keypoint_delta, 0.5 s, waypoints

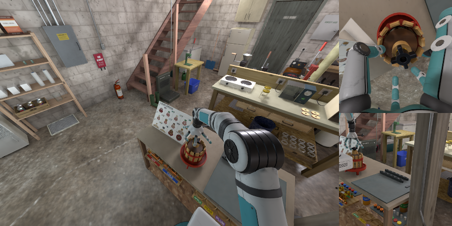R 182 699 514, 0 100 0, -64 0 -77, 84, tips 0 -50 146, 113 -37 129, 29 41 147, -29 40 146, -113 -37 129. Base. Camera 954, 0 66 75, 100 0 0

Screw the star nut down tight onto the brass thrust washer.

R515502490489500506508499492t500500500i500500500m500500500r500501501l500500500 B500500500
